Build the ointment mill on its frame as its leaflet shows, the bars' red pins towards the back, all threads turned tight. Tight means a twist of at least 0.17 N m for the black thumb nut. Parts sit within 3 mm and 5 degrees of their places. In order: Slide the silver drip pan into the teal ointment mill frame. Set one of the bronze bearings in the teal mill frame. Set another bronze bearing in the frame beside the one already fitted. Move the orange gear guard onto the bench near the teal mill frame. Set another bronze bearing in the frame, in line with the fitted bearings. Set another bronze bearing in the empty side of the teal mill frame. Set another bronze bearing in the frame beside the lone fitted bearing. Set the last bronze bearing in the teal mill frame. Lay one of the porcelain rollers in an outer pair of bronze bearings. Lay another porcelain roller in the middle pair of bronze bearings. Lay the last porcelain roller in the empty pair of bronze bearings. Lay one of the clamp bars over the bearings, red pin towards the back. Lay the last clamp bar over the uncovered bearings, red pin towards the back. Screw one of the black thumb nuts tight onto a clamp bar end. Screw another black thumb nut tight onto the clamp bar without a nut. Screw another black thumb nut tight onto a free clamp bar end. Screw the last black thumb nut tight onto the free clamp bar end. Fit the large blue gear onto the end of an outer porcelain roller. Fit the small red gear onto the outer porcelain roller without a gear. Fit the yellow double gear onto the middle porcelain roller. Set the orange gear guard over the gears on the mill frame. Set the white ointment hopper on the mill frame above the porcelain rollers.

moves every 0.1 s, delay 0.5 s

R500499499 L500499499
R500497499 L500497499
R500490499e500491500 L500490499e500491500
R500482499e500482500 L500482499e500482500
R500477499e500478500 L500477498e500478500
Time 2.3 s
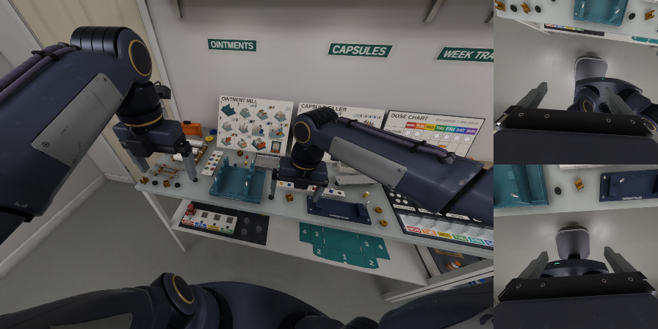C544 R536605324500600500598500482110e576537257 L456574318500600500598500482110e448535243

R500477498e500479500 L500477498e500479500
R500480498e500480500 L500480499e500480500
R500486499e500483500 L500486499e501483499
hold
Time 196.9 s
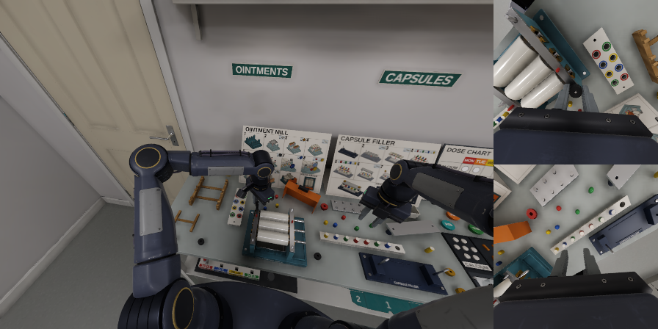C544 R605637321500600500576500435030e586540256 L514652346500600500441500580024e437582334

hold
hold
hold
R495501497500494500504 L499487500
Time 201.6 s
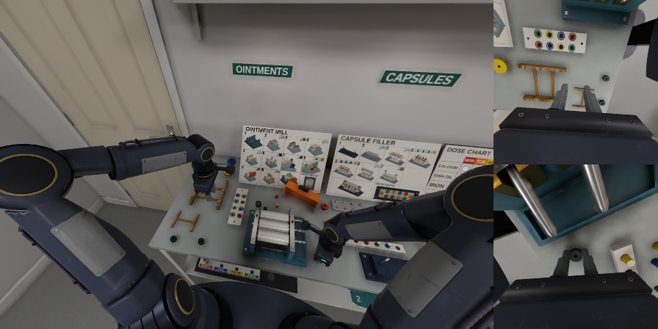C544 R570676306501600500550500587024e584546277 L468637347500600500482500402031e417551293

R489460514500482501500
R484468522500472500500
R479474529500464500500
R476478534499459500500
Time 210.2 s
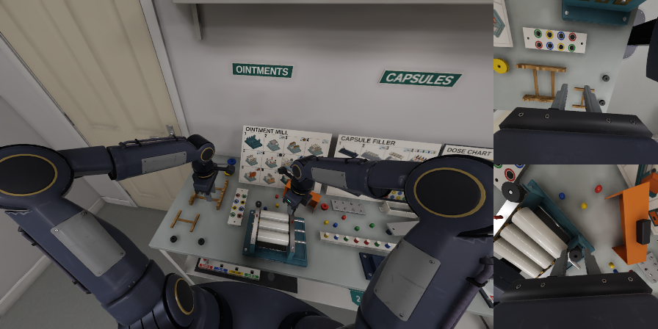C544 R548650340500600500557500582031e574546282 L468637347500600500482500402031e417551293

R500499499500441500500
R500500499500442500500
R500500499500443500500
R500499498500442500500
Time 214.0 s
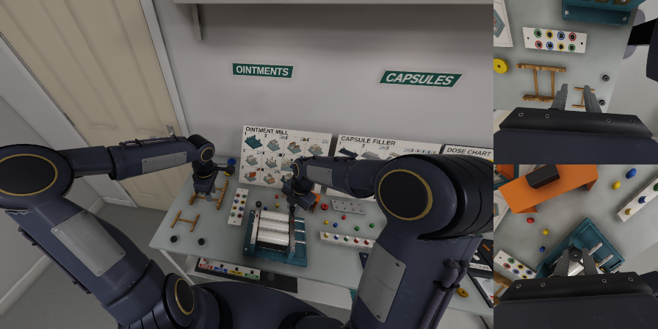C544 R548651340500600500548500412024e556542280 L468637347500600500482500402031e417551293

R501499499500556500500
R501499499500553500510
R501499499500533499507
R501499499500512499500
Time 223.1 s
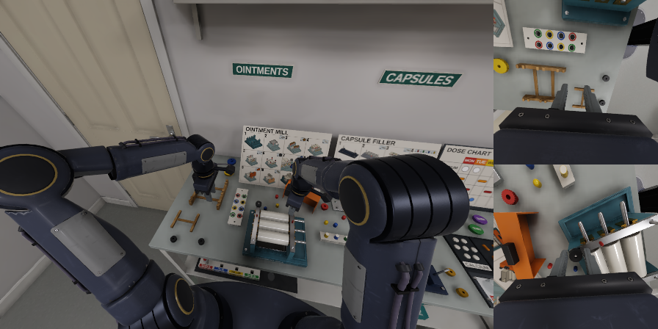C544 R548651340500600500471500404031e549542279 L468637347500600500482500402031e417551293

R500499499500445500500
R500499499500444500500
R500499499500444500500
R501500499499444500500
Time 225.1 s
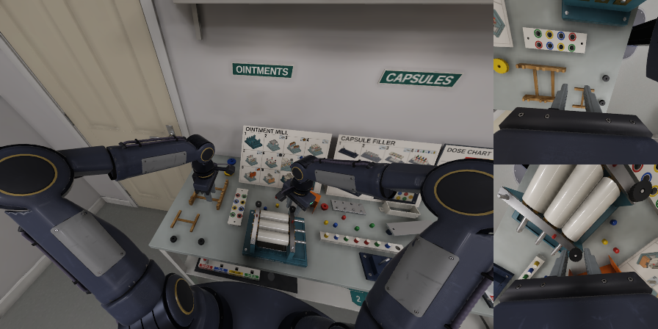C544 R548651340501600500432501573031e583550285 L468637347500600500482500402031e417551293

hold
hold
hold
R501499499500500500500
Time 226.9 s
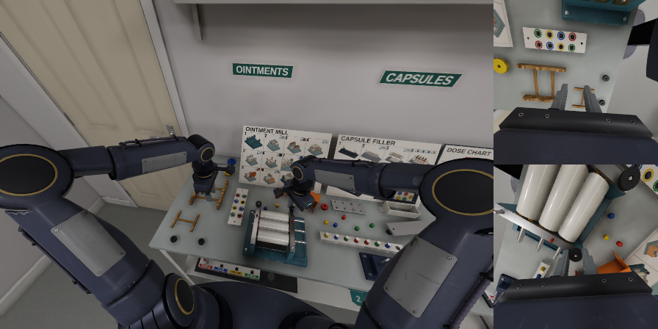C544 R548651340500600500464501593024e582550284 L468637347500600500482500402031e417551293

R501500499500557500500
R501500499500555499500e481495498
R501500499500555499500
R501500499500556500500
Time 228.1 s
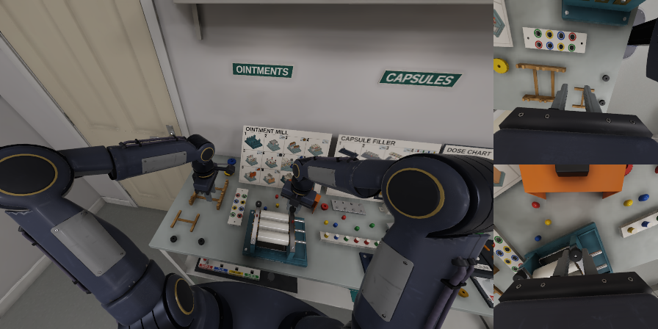C544 R548651340499600500580500440024e562543281 L468637347500600500482500402031e417551293

R501500499500556499500
R501500499500556500500
R501500499500555500500
R501500499500552500510
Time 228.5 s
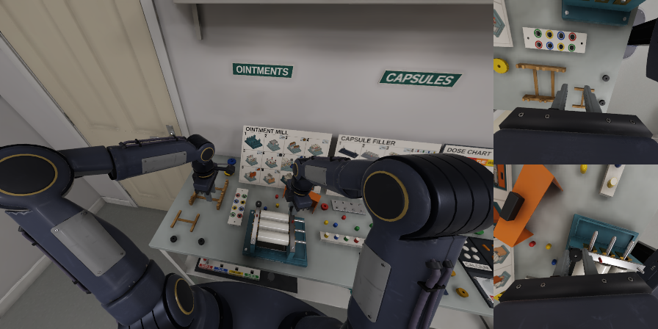C544 R548651340499600500508500400024e554542280 L468637347500600500482500402031e417551293

R501500499500533500507
hold
R501500499500501499500
hold
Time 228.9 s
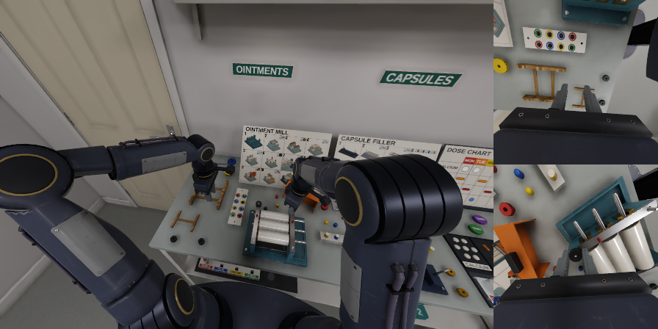C544 R548651340500600500423500437024e541543279 L468637347500600500482500402031e417551293

R500499498500500500500
hold
hold
hold
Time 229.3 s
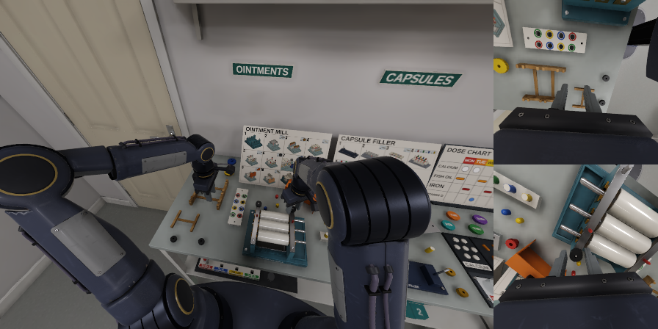C544 R548651340500600500408500462031e537544279 L468637347500600500482500402031e417551293

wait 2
R500500499500476500500
R500500499500452500500
R501499499500445500500
R501499499500445500500
R501499499500444500500
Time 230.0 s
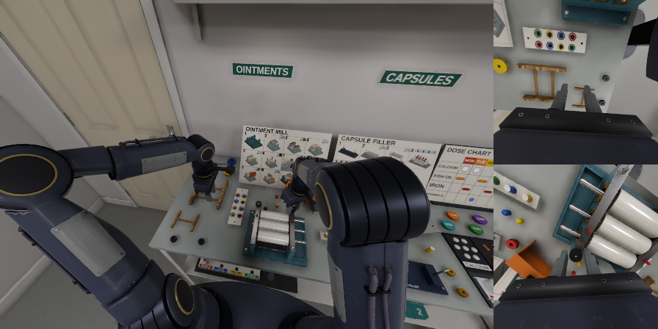C544 R548651340500600500408501462031e537544279 L468637347500600500482500402031e417551293

R501500499500444500500
R501500499500444500500
R500499499499443500500
R500499499499444500500
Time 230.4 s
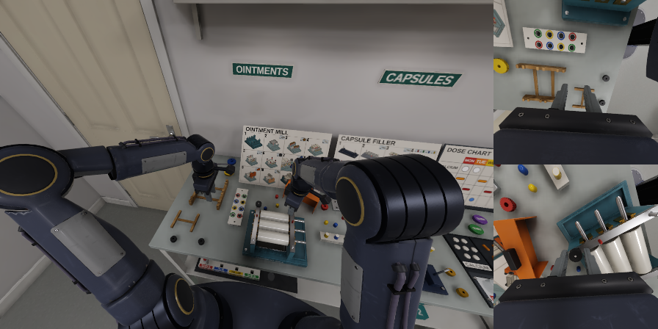C544 R548651340501600500451500413031e544543279 L468637347500600500482500402031e417551293

R501499499500445501500
R501499499500445501500
R500500498500444500500
R500500499500445500500
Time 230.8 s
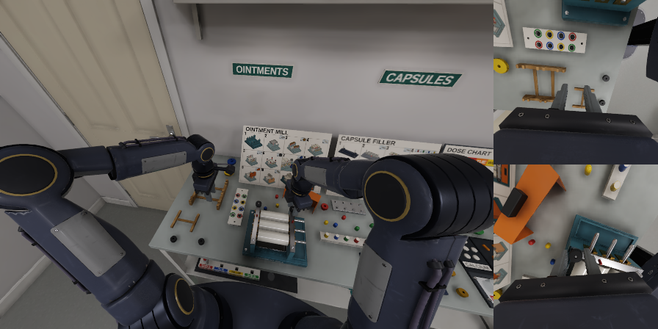C544 R548651340500600500544500410031e556543280 L468637347500600500482500402031e417551293

R500499499500444500500
R501499499500443500500
R501500499500445500500
R500500499500443500500
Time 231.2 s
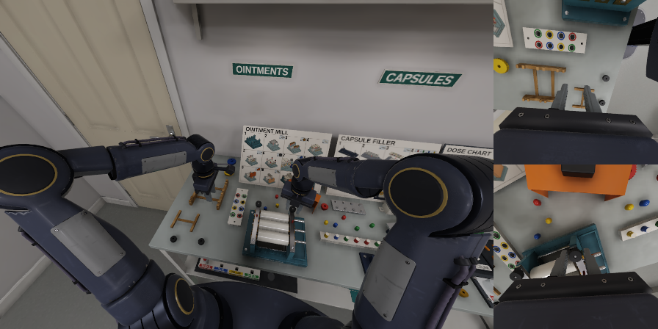C544 R548651340500600500593500464031e563543281 L468637347500600500482500402031e417551293

R500499499500444500500
R500499498500445500500
R500500499500444500500
R500500499500444500500
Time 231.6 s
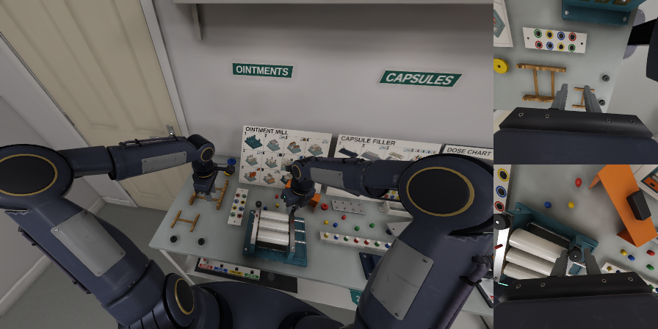C544 R548651340500600500583500556031e572545282 L468637347500600500482500402031e417551293

R500499499500444500500
R500499499500444500500
R501500499500444500500
R501500499500445500500
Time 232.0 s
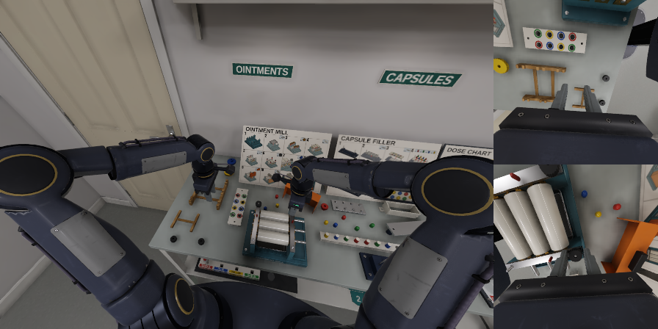C544 R548651340500600500523500597031e576547283 L468637347500600500482500402031e417551293

R500499499500445500500
R500499498500443500500
R500500498500448500469
R500500499500468500500
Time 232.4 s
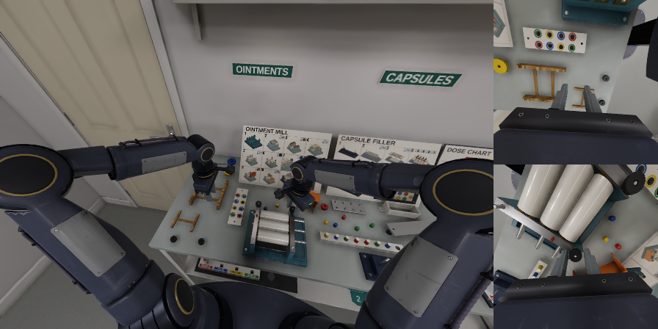C544 R548651340501600500432501574031e584551285 L468637347500600500482500402031e417551293

R500499499500489500500
R500499499
hold
hold
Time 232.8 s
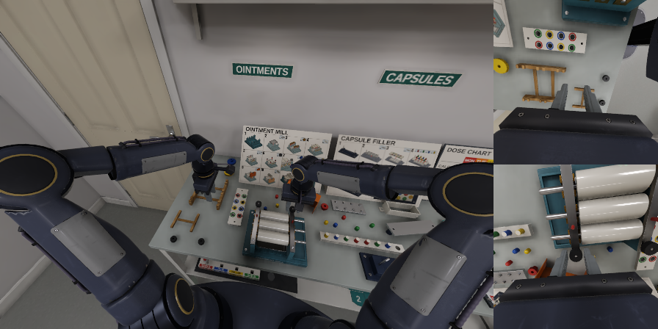C544 R548651340501600500400501500031e589554286 L468637347500600500482500402031e417551293

hold
hold
R501500499500523500500
R501500499500546500500
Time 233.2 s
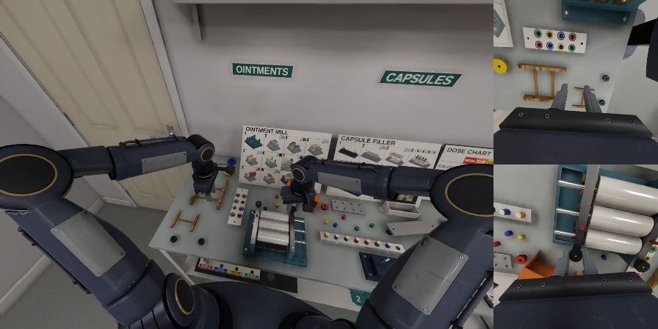C544 R548651340501600500400501491024e590555286 L468637347500600500482500402031e417551293

R501500499500555500500
R501500499500555500500
R501500499501555500500
R501500499501555500500
R501500499500555500500
R501500499500555500500
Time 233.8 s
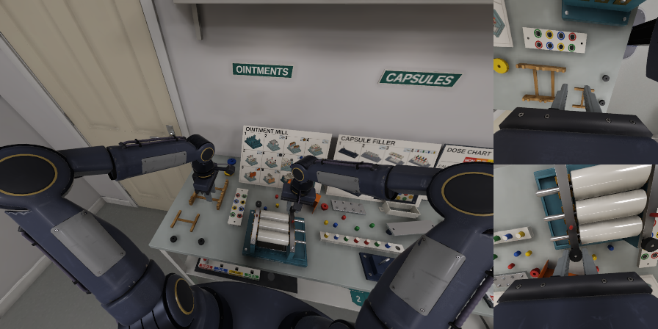C544 R548651340501600500406501535024e588553286 L468637347500600500482500402031e417551293

R501500499500555500500
R501500499500555500500
R501500499500554500500
R501500499500555500500
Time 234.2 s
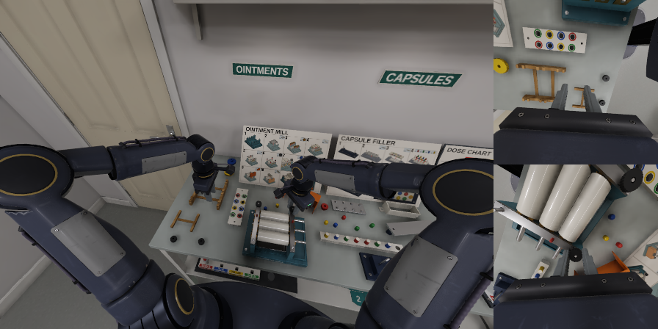C544 R548651340500600500472500596024e581549284 L468637347500600500482500402031e417551293

R501500499500554500500
R501500499500554499500e482495498
R501500499500555499500
R501500499500554500500
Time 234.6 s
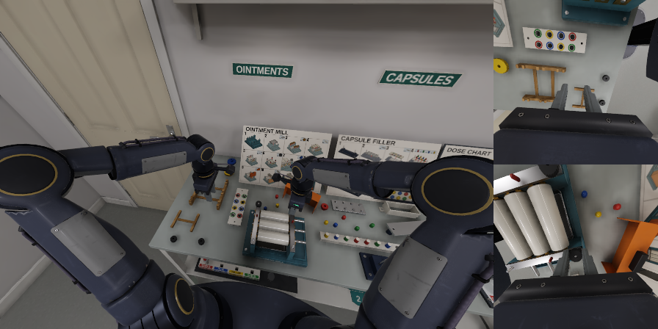C544 R548651340500600500544500590024e577547283 L468637347500600500482500402031e417551293

R501500499500555500500
R501500499500555499500
R501500499500555499500
R501500499500556500500
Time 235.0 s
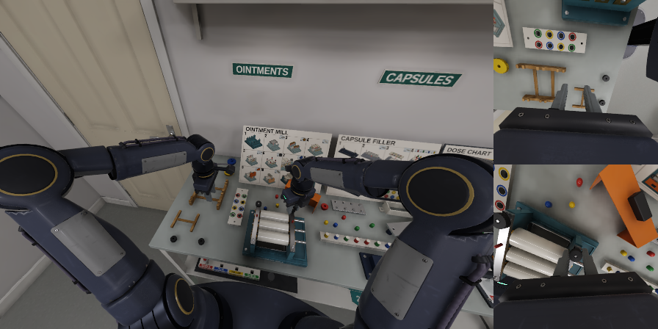C544 R548651340500600500596500529024e570545282 L468637347500600500482500402031e417551293

R501500499500555500500
R501500499500553499500
R501500499500546499500
R501500499500536500500
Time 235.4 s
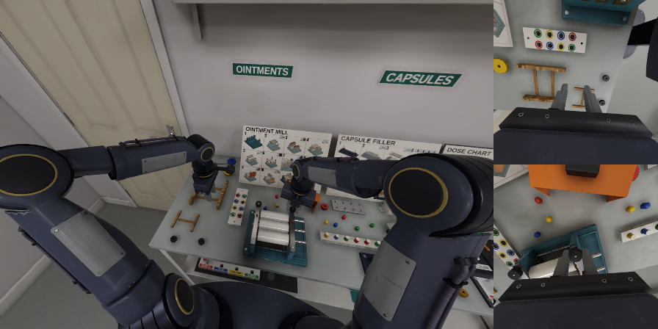C544 R548651340500600500580500440024e561543281 L468637347500600500482500402031e417551293

R500500499501526500500
R500500499501516500500
R500500499500511500500
R500500499500512500500
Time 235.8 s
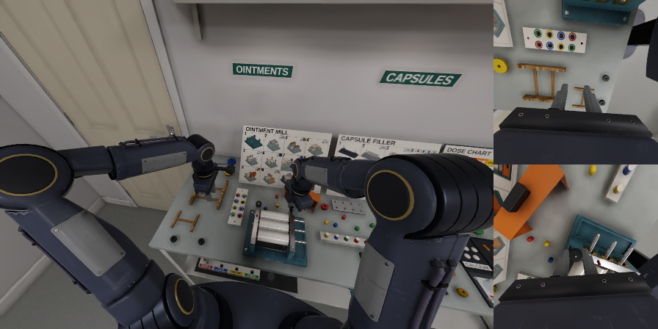C544 R548651340500600500523500403024e555543280 L468637347500600500482500402031e417551293

R500500499500512500500
R500500499500511500500
R500500499500507500500
hold
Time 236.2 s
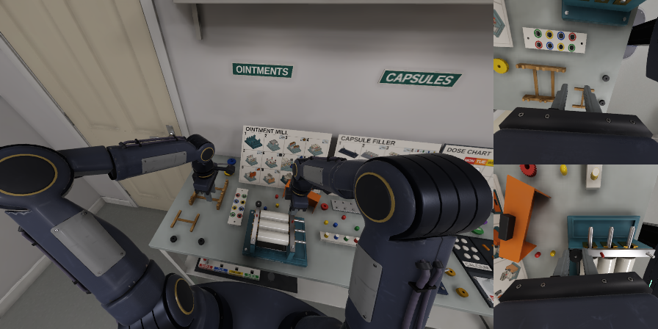C544 R548651340500600500489500401024e551542280 L468637347500600500482500402031e417551293

hold
hold
hold
hold
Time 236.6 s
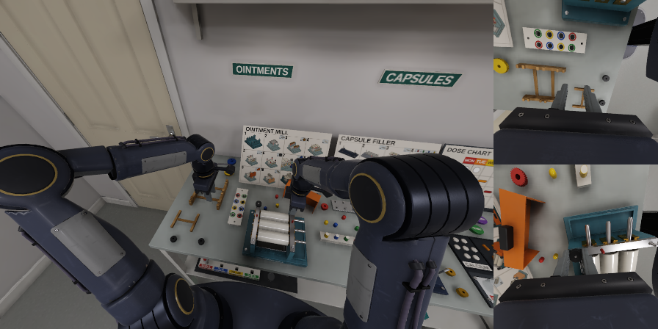C544 R548651340501600500474500403023e549543280 L468637347500600500482500402031e417551293

hold
R500500499501515500500
R500500499501529500500
R500500499500534500500
R501500499500534500500
R501500499500533500500
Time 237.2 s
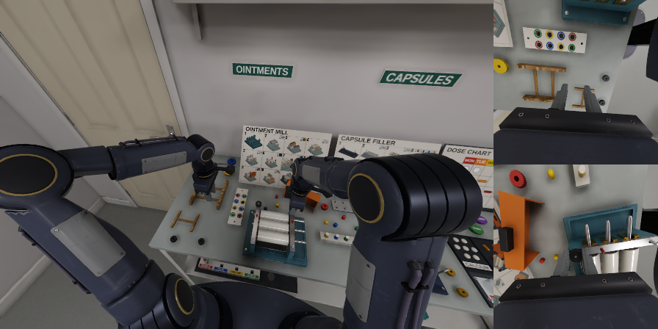C544 R548651340501600500473500404023e549543280 L468637347500600500482500402031e417551293

R501500499501531500500
R501500499501520500500
hold
hold
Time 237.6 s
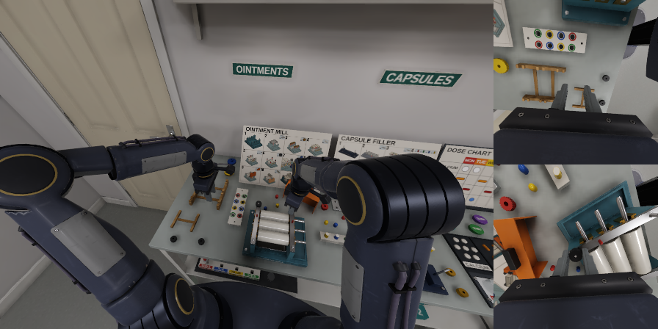C544 R548651340500600500434500425024e543543279 L468637347500600500482500402031e417551293

R501500499500501500510
R501500499500501500507
hold
hold
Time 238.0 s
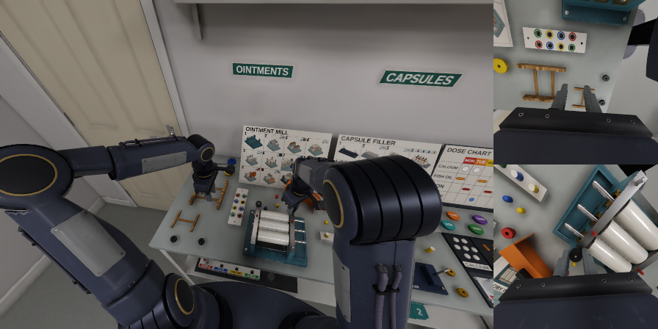C544 R548651340500600500415500447024e540544279 L468637347500600500482500402031e417551293

R500499499
hold
hold
hold
hold
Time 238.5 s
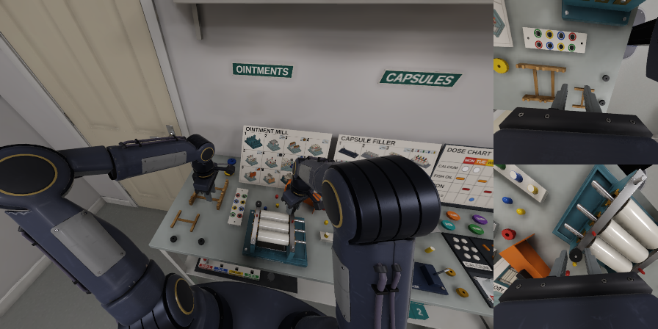C544 R548652340500600500415500448034e540544279 L468637347500600500482500402031e417551293

hold
R501490498 L496501496500494500503
R504481497500498500500 L490504492500487500500
R519481492500490501500 L480509485500476500500
R536485487500480501500 L472513480500465500500
R547489484500475500500 L469515478500459500500
R552491483500472500500 L466516477500456500500
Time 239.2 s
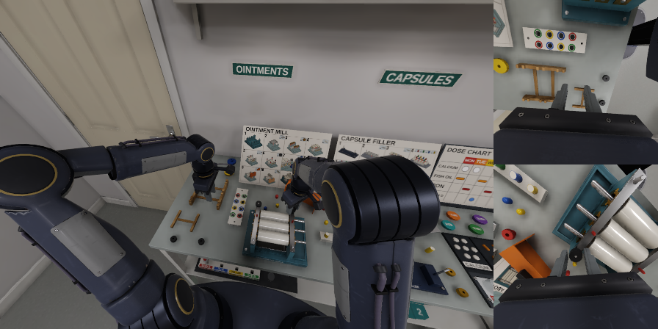C544 R548651340500600500414500448031e539544279 L467637347500600500483500401031e417551293

R554492482500471500500 L463517476500455500500
R553492482500471499500 L464517476500455500500
R552492482500471499500 L465516477500456500500
R553492482500470500500 L464517477500456500500
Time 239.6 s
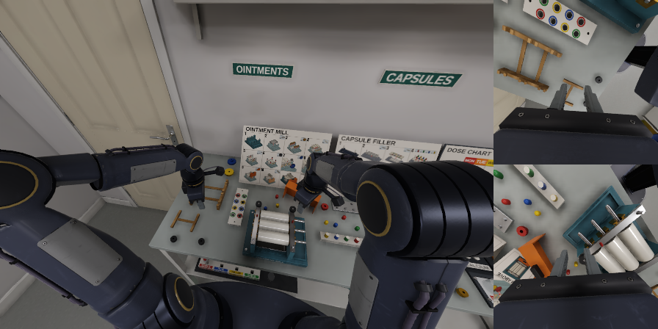C544 R558643337499600500427500432031e548540274 L458642340500600500525500403034e418547285

R549493484500472500500 L467519479500460500500
R544494485500476499500 L472523482500466501500
R531496489500482499500 L482530488500478501500
R520497493500488500500 L491535493500489500500e476516523
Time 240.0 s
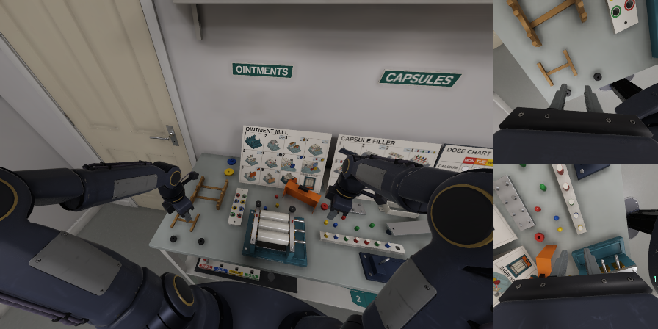C544 R581640330500600500463500407031e564538267 L442650330500600501581500442034e422542273

R508498497500495500500 L497529498
R502499498 L500519499
L501508499
hold
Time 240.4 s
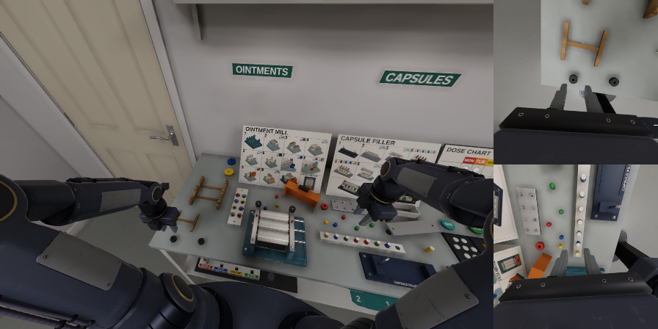C544 R603637323500600500504500400031e576538261 L427661322500600501600500497034e421542273

L500499499
hold
hold
hold
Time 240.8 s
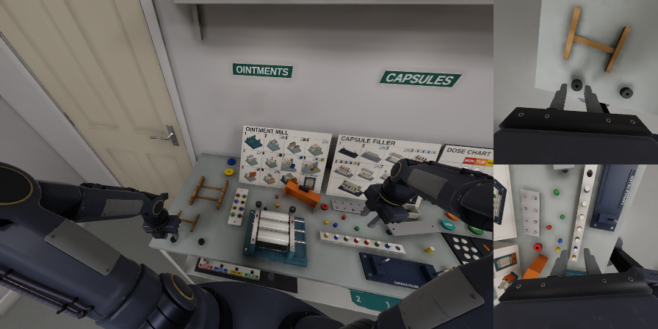C544 R606637322500600500508500400031e577538261 L427671321500600500600500500034e415547279

L501502500
L502506500499500500500
L502510500
L500511499
L500509499
L500505499
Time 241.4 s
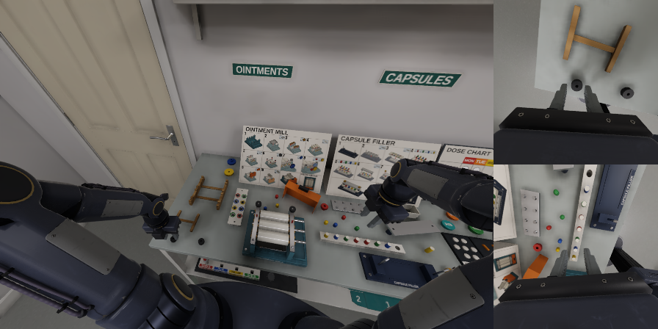C544 R605637322500600500508500400031e577538261 L427671322500600501600500499034e414547280

L500502499
hold
hold
L500500499500500500466
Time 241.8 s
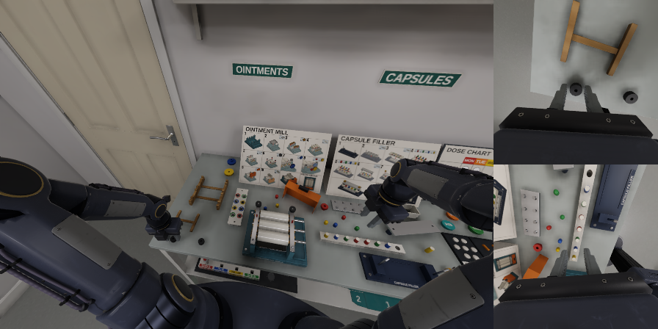C544 R605637322500600500508500400031e577538261 L427675322500600499600500500034e412550283

hold
hold
hold
hold
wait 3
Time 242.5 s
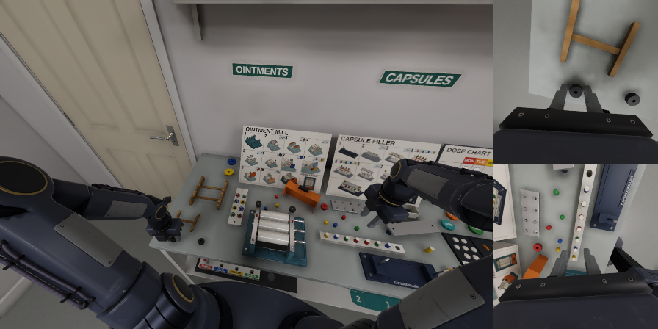C544 R605637322500600500508500400031e577538261 L427677322500600499600500500034e411551285

L501491499
L501481499
L501468498500499500500
L503457499500498500500
L513457498500494500500
L525464496500488500500
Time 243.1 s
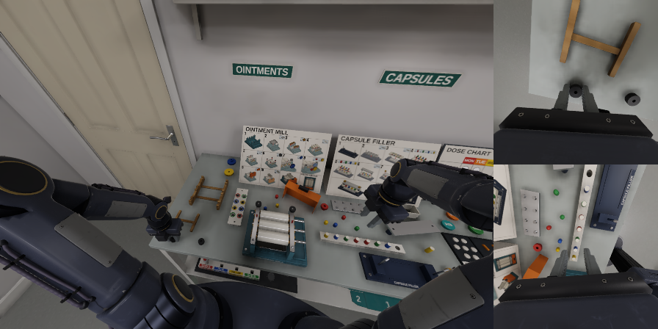C544 R605637322500600500508500400031e577538261 L428676322500600499600500500024e412551285

L540474494500480500500
L550484492500474499500
L556489492500471499500
L558491492500470499500
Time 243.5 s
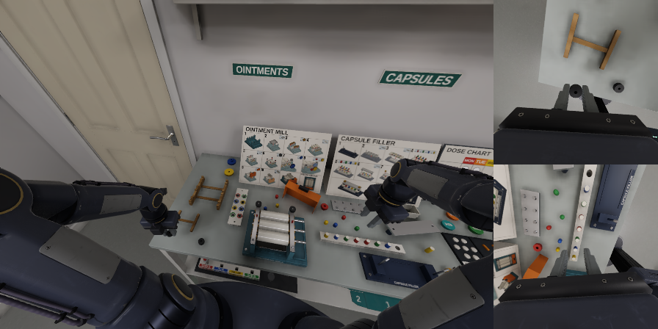C544 R605637322500600500508500400031e577538261 L430659322500600500600500504024e422541271

L557492492500471499500
L558492491500470500500
L557492492500471500500e495511540
L557492492500471499500e503511546
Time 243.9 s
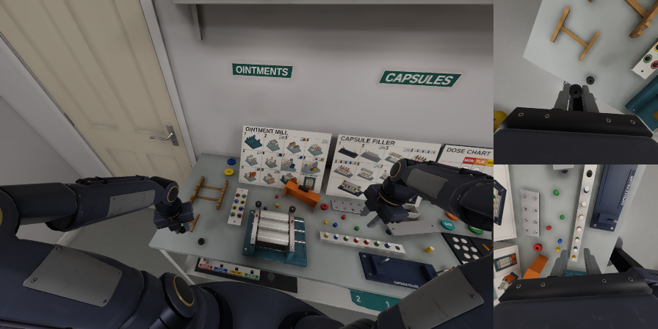C544 R605637322500600500508500400031e577538261 L450650319499600500592501540024e427539266

L557492492500470499500e514509546
L556492492500470499500e525508543
L550497493500473499500e529508536
L542500494501478500500e530506529
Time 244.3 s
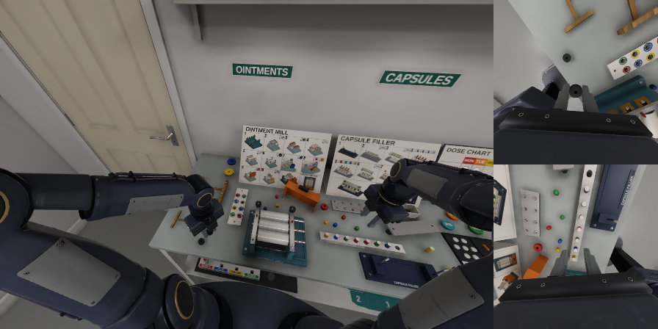C544 R605637322500600500508500400031e577538261 L476647316499600500566501575024e425542279

L523501496501488500500
hold
L499500499500499499500
hold
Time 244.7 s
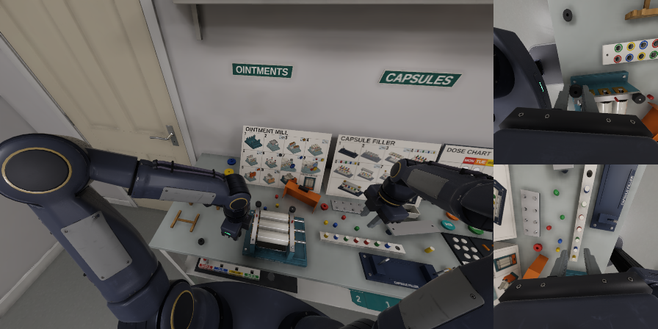C544 R605637322500600500508500400031e577538261 L497644313500600499532501595024e431545294

hold
hold
hold
L501500499
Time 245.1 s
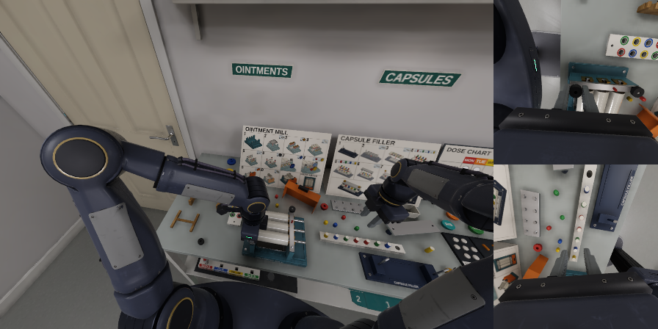C544 R605637322500600500508500400031e577538261 L506644312500600500517500598024e439546302

L502501498
L503502498
L502503498
L501504499500501499500
L500504499
L499505499500500500500
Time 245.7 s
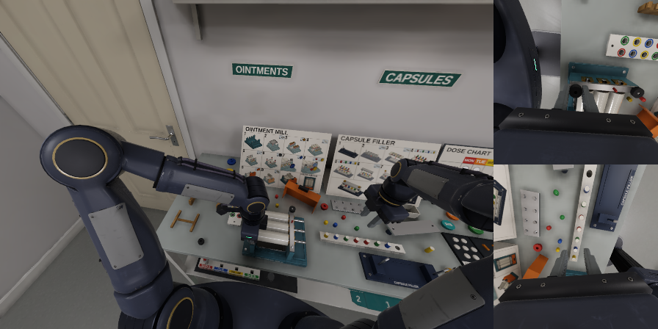C544 R605637322500600500508500400031e577538261 L506645312500600500517500598024e440547302

L500505499
L500505499
L499505499
L499505499
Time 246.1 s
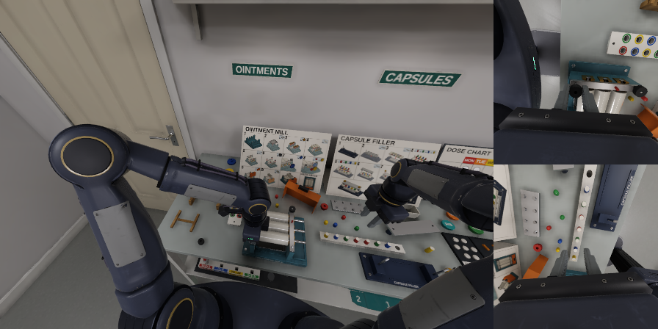C544 R605637322500600500508500400031e577538261 L507646311500600500518500598024e440547303

L500504499
hold
hold
L500499500
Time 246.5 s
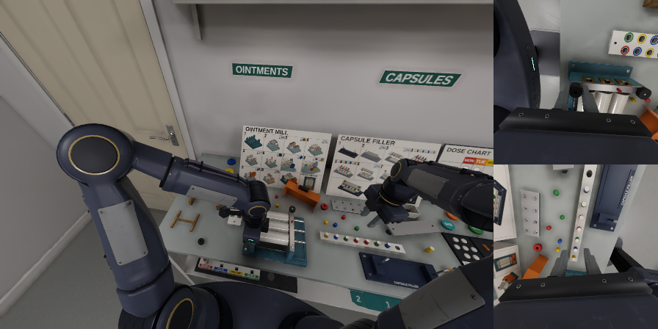C544 R605637322500600500508500400031e577538261 L507648311500600500518500598024e441548305

hold
hold
L500499500500524500500
L500499500500548500500e493511513
